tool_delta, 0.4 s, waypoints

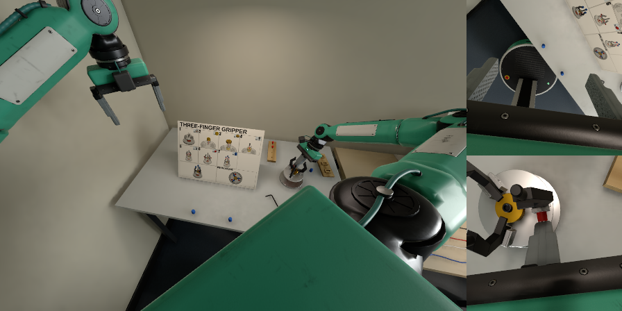R 331 630 519, -41 90 -14, -32 0 95, 0. L -258 234 379, 0 100 0, 82 0 57, 110. Base. Camera 703, 0 73 68, 100 0 0

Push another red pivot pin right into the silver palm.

R501500498500500500520 L500500500500500500500 B500500500
